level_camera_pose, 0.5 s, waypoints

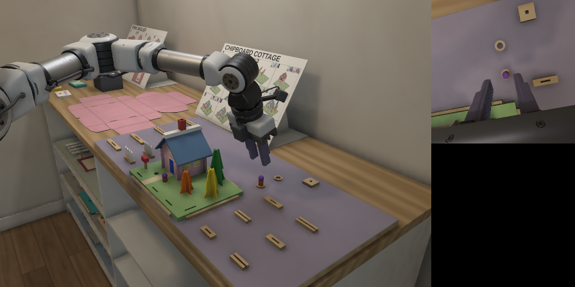R 103 380 753, 25 95 19, 58 0 -81, 32. Base. Camera 481, 0 42 91, 100 1 0
R526595438525595519558500419032 B500500500

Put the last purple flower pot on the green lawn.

R527609438526595519558500419032
